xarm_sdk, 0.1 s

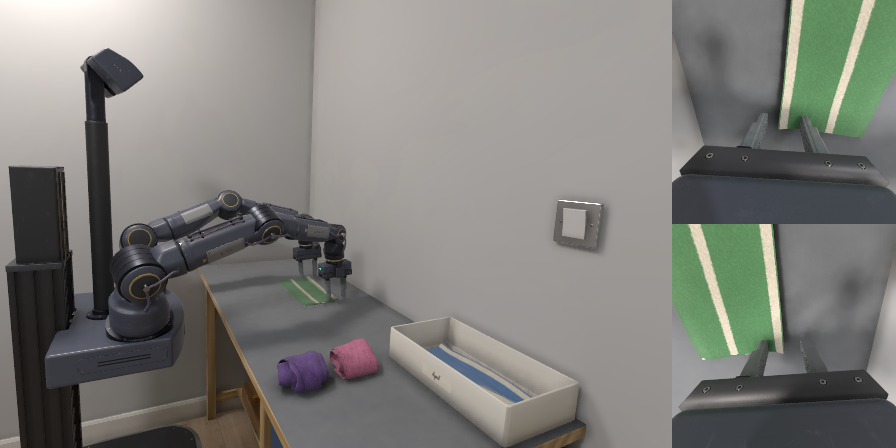R 686 -51 783, 9 0 -100, 100 -4 9, 46. L 693 219 783, 8 0 -100, -100 4 -8, 46. Base. Camera 65 -1225 1231, 46 88 -14, 89 -46 4
right.set_servo_cartesian([686.3, -50.6, 783.1, 175.1, 0.0, 87.6])
right.set_gripper_position(355)
left.set_servo_cartesian([693.4, 219.2, 783.4, -175.1, 0.2, -92.3])
left.set_gripper_position(359)
base.move(0.0, 0.0, 0.0)

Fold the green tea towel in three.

right.set_servo_cartesian([684.7, -50.5, 800.0, 175.0, 0.0, 87.6])
left.set_servo_cartesian([691.8, 219.2, 800.0, -175.1, 0.2, -92.3])
base.move(0.0, 0.1, 0.0)
